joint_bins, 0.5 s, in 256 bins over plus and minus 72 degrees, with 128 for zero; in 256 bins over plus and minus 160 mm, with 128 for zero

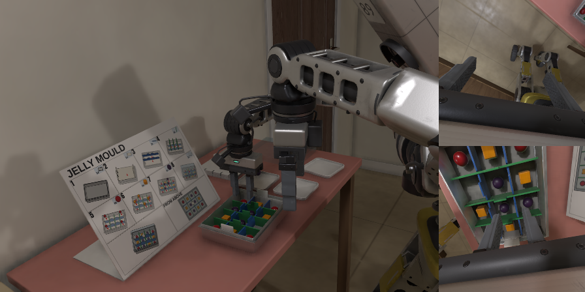R joints 86 22 -90 87 -94 88 -11, 476 -65 92, 1 0 -100, 97 -26 1, 34. L joints -4 119 34 124 -49 95 -134, 288 282 315, 0 0 -100, 0 -100 0, 110. Torso joints 403. Base. Camera 211 890 647, 29 -88 -38, -96 -28 -8

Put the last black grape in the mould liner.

127 160 129 137 129 128 102 78 128 128 128 128 128 128 128 255 128 128 128 128
